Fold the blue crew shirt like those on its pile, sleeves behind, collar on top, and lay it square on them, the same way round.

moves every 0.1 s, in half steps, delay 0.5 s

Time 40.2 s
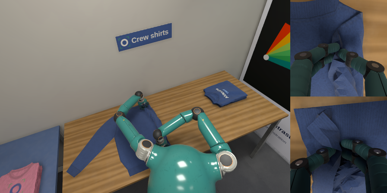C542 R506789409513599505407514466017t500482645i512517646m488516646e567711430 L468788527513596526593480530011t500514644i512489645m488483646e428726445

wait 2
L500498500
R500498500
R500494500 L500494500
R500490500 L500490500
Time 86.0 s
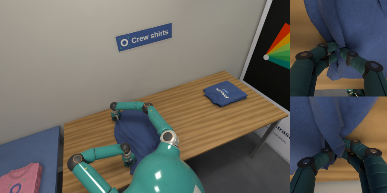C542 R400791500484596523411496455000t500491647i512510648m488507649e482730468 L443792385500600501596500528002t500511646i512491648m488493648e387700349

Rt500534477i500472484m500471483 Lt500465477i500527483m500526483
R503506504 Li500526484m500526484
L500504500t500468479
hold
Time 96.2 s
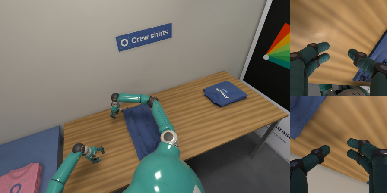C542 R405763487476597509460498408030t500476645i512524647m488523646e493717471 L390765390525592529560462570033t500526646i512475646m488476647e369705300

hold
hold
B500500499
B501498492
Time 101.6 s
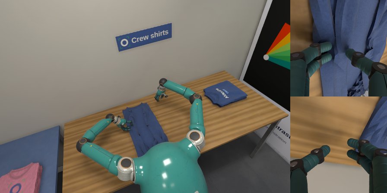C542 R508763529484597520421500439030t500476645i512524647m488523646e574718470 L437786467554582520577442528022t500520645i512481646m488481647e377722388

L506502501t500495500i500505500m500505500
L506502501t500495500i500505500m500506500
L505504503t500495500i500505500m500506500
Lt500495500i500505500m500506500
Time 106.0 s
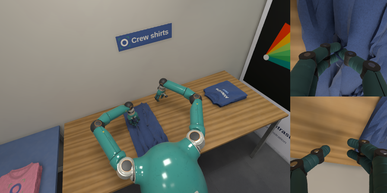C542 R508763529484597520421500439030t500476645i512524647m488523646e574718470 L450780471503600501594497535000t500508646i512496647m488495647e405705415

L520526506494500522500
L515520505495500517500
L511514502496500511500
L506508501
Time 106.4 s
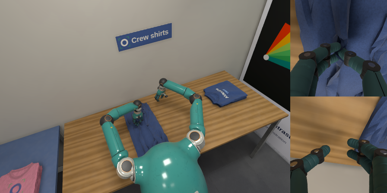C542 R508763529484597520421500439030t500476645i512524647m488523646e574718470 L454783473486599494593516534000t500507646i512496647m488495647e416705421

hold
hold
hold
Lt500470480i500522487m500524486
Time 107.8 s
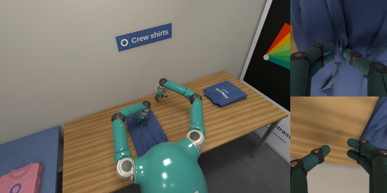C542 R508763529484597520421500439030t500476645i512524647m488523646e574718470 L459789474468594488588534533021t500519645i512482646m488482646e431710428

hold
L500500500
hold
L500498500
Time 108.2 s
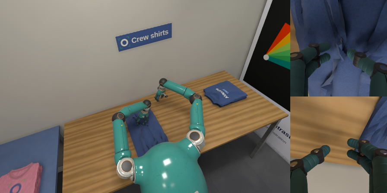C542 R508763529484597520421500439030t500476645i512524647m488523646e574718470 L460786475468594488588534533030t500524645i512478646m488477646e433708428

R494502501500498502500t500504499i500497499m500497499 L496486503502502498500
R488504502502496502500t500499500i500499500m500501500 L493472507505506495500
R482508503503494504500t500505499i500496499m500496499 L489458514511510492500
R476510505505492505500t500499501i500501501m500501501 L482452522514512489500
R473512507505490507500t500504499i500497499m500497499 L471462530516518491500
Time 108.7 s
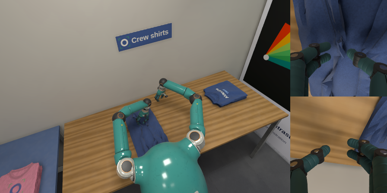C542 R508763529484597520421500439030t500476645i512524647m488523646e574718470 L461784475468594488588534533029t500524645i512478646m488478646e433708428

R469514508505488507500t500498501i500501501m500501501 L461474538517522493500
R469514510505488507500 L451482542517524493500
R467514509508488509500 L442486546516524491500
R467514509508488509500 L434488548518524490500
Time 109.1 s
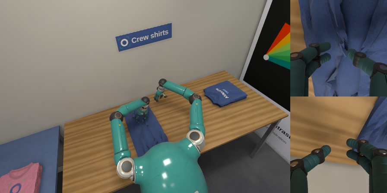C542 R505764530481596521423499436026t500478645i512521646m488521646e573718471 L459777478472596495591528530029t500524645i512478646m488478646e430704426

R467514509507488507500 L432490548519524492500e451504477
R467514509505486507500 L436494547519524492500
R469514508506486509500 L438496547519524492500
R469514510508488509500 L443500544518524490500
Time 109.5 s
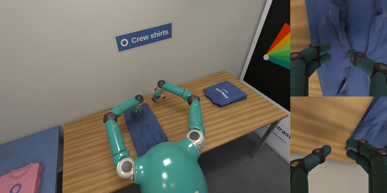C542 R498767532475594523429498430027t500477645i512522647m488522647e571721471 L450771486479597511597519517029t500524645i512478646m488478646e421701422

R467516509507488507500 L447504541518524490500
R467514509505488507500 L450508538518524490500
R467514509506488509500 L452514538516524491500
R469514508508488509500 L454518538516524491500
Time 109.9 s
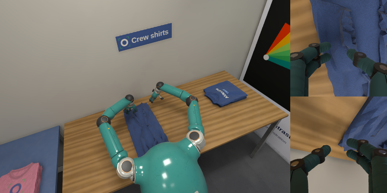C542 R491770534467591525436498423028t500477646i512522647m488522647e568725472 L437769497488596527599512501029t500524645i512478646m488478646e410703417

R469514508507488507500 L456520535518522488500
R471512508505490507500 L459522530516520489500
R475512507505492507500 L467522527513520491500
R481510506505494505500 L478518521511516494500
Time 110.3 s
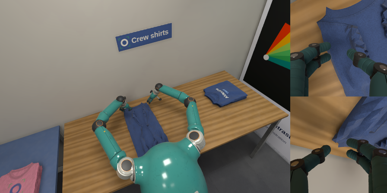C542 R484773536460588526444498417028t500477646i512522647m488522647e565728473 L426770506501592540599505485029t500524645i512478646m488478646e401708413

R489506504503494504500 L486512513507510496500
R494502501 L491506506504504499500
R498500500
hold
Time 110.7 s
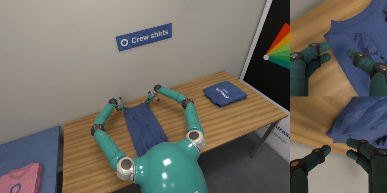C542 R477776537453584526451499413028t500477646i512522647m488522647e561732473 L417775514515586549595500469029t500524645i512478646m488478646e396718412

hold
R498500500493514504500e498490500 L500502502
R498502502483530507500 L501502504
R499504504472548514500 L503504504502500502500
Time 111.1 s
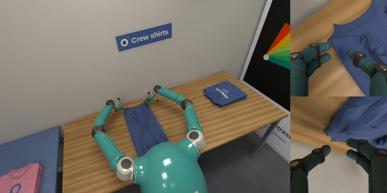C542 R475777538450583526454500411028t500477646i512522647m488522647e559734473 L414777516520583552593500463029t500524645i512478646m488478646e395723412

R499508504465562519500 L501504506502498502500
R499506504460574522500 L499506506500498502500
R499506504456580525500 L502506508500498502500
R499506506454584527500e498498500 L502506510501498504500
R499506506452586528500 L502506510
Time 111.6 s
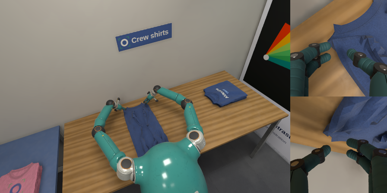C542 R474777538451583526445494417028t500477646i512522647m488522647e559732473 L414777517520583552593500463029t500524645i512478646m488478646e396723412

R499504504452586528500 L502506508500498502500
R497506505455584529500 L502508508502498502500
R497508505455584529500 L502506508503498504500
R497508507455586529500e494498499 L502508508501498504500
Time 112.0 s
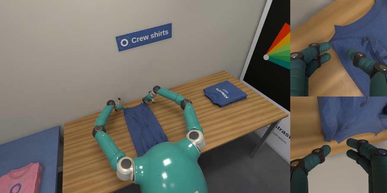C542 R474779540452583528414460469028t500477646i512522647m488522647e558733473 L414779518518583553594502465029t500524645i512478646m488478646e397724414

R497506505455586531500e496496501 L502506510500498502500
R497504505455584531500 L502506508500498502500
R499508504455584531500 L502506508501498504500
R499506506455584531500 L502506510503498504500
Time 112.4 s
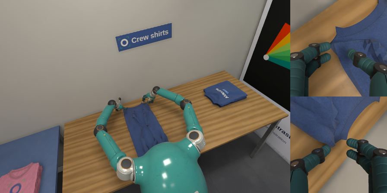C542 R474780541453583530423445531028t500477646i512522647m488522647e557734473 L415780520516583554594504466029t500524645i512478646m488478646e398724415

R499506506459578530500 L502506508
R499506504465570527500e496500501 L499506506500498502500
R498504502474554522500 L499504504
R498500502481538516500 L500502502
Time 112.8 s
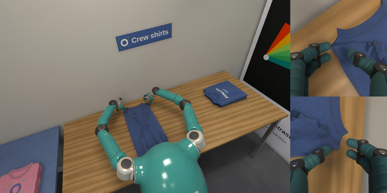C542 R473781542454583532473452584028t500477646i512522647m488522647e556734473 L415781522514583554594506467029t500524645i512478646m488478646e400725416

R500502502489520508500
R500502500496508503500
hold
R500500500
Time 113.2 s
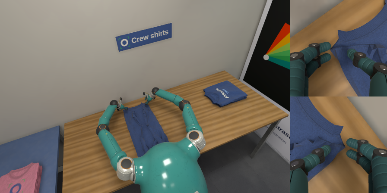C542 R473783543455583534534480592028t500477646i512522647m488522647e555735473 L415782523511583555594508468029t500524645i512478646m488478646e402726417

R498500500 L500502502
R493508504 L505510503
R491516506 L507520505
R493524504 L505524503
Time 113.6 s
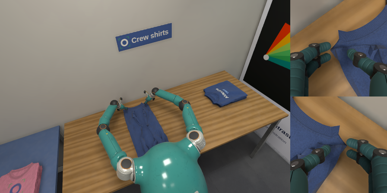C542 R473783543455582535551492585028t500477646i512522647m488522647e554735473 L415783524511583555595508468029t500524645i512478646m488478646e402726417

R498524502 L500524502
R500522500 L500522500
R500520500 L500520500
R500516500 L500516500
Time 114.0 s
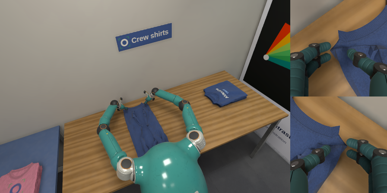C542 R472783544455582535552491585028t500477646i512522647m488522647e554735473 L416783524511583555595508468029t500524645i512478646m488478646e403726418

R500512500 L500512500
R500508500 L500508500
R500506500 L500506500
hold
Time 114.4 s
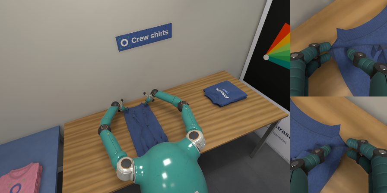C542 R472788544455582535551491585028t500477646i512522647m488522647e552738473 L416789524511583555595508468029t500524645i512478646m488478646e403729419

hold
hold
hold
R500502498t500505500i500495500m500495500 L502502500t500497500i500504500m500504500
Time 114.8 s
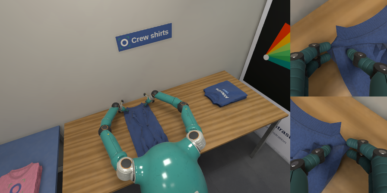C542 R471791544455582535551491585028t500477646i512522647m488522647e552740472 L416791524511583555595508468029t500524645i512478646m488478646e404730419

R499504496i500494500 L504504497t500496500
R497504496t500505500i500494500m500494500 L504502497t500496500i500504500m500504500
R497504496t500505500i500494500m500494500 L504502499t500496500i500504500m500505500
R497504495t500505500i500494500m500494500 L506502499t500496500i500504500
R497506495t500505500i500494500m500493500 L506502499t500496500i500504500m500505500
R497506495t500505500i500494500m500493499 L506504499t500496500i500504500m500505500
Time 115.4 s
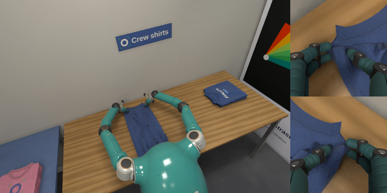C542 R471791544455582535551491585025t500479646i512520647m488521647e552740472 L416792524511582555594509468026t500522645i512480646m488479646e404731419

R497506495t500505500i500494500m500492499 L506504499t500496500i500504500m500505500
R497506495t500505500i500494500m500492499 Lt500496500i500504500m500506500
R497506495t500505500i500494499m500493499 L504504499t500496500i500504500
Rt500505499i500493499m500493499 Lt500496500i500505500m500507499
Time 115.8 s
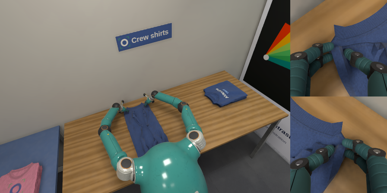C542 R471791543456582536551491585013t500485646i512513647m488517647e552740472 L417792524511582555594509468017t500517645i512484646m488483647e403730418

Rt500505500 L504504499t500496500m500507499
Rt500505500i500496500m500493499 Lt500496500i500505500m500507499
Rt500505500m500493499 Lt500496500i500505500
Rt500505499m500493499 Lt500495500i500505500m500506500
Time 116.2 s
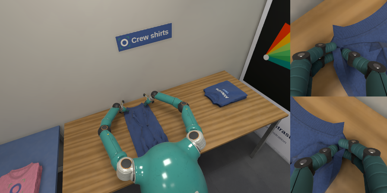C542 R471791542456582536552491585002t500491646i512507647m488512647e553740472 L418791524511582556595509469009t500513645i512489646m488485647e403730418

Rm500493499 Lt500495500i500505500m500506500
Rm500492499 L500506500t500495500i500504500m500506500
Rm500491499 Lt500494500m500508499
Rt500510495i500492496m500491496 Lt500497498i500502499m500505498
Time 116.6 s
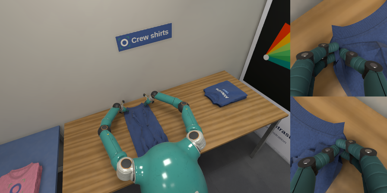C542 R471791542456582536552491585000t500494646i512503648m488509647e553739472 L418791523511582556595509468000t500509645i512493647m488490647e403730418

Rt500522488i500482491m500482491 Lt500484491i500512494m500515493
Rt500532478i500474485m500473484 Lt500473482i500522488m500524487
R497502496t500534476i500474484m500470483 L502500500t500466476i500527483m500531482
R499494494i500475484 L503492495m500530483
R502482491i500477485m500471483 L503480493i500523485
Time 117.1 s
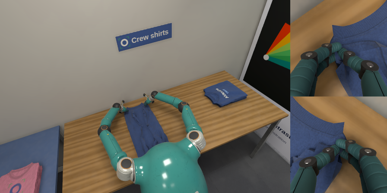C542 R471791542456582536552491585000t500494647i512503648m488508649e553739472 L418791523511582556595509469000t500506647i512497648m488492649e403730418

R504470489t500528480i500482488m500472484 L502468489t500473483i500518489m500526487
R507462484500496500500t500522486i500486492m500477488e519474502 L505464485500502500500t500478488i500512494m500522490e486468489
R509460482500492498500t500517490i500490494m500481491 L506462480498506500500t500484492i500507496m500517493
R510462478498490498500t500514493i500493496m500484493 L508460478498510500500
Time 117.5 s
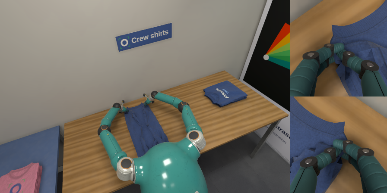C542 R470791542456582535551491585000t500499645i512496645m488508648e553739473 L419791523511583555594509468000t500504645i512502645m488493647e403730418

R509464476498490500500 L508462476498510498500
R510466478498490500500t500514492 L508468476498510498500
R508472480498492498500m500483492 L506472478498510498500
R507480484498494498500 L505480483
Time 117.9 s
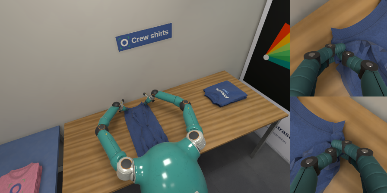C542 R472784539455582535550491586000t500500644i512496645m488508648e556736473 L419785520512583555594509467000t500503645i512503645m488492648e400725416

R504488487 L504486487500504500500
R503494493498498500500 L503494493
R502498498500498500500
hold
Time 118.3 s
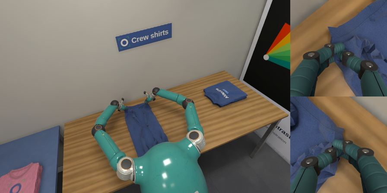C542 R474777534453583530544492590000t500500645i512497645m488509649e561732473 L421777515516583553592508460000t500504646i512502645m488492648e396720412

hold
hold
hold
hold
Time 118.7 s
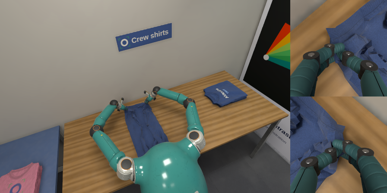C542 R474774532453583528541493591000t500500645i512497645m488509649e563731473 L422774513517583552591508458000t500504646i512502645m488492648e394718410

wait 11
R501492496500498500500 L501490494500502500500
R504482489500494500500 L504480489498506500500
R509468482500492500500 L506468480498510500500
R512458477500488498500 L508458476500512500500
R513448471500486498500 L506448470500514500500
R514444467500484498500e522468496 L510444466498516500500
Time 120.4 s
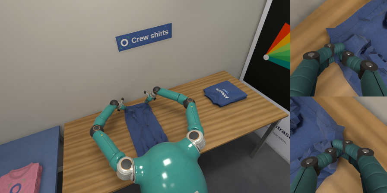C542 R474774532453583528541492591000t500500645i512497645m488509649e563731473 L422774513517583552590507458000t500504646i512502645m488492648e394718410

R518442466500484498500 L511442461498516502500
R517442464498482498500 L513442461498516502500
R515444462500482498500 L513444461498518502500
R515444462504480497500 L513444461500520502500e489474476
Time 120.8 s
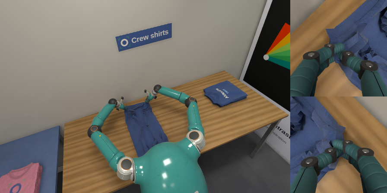C542 R476767528451584525534492594000t500500645i512497645m488509649e566728473 L423767509521584550587507451000t500503646i512502645m488492648e392715408

R515446460504480497500 L514446458501520504500e491472475
R517444460504480499500 L514446458501522504500e491476473
R519448460504478497500 L514448456501522506500
R517446460505478497500 L514446458503522505500
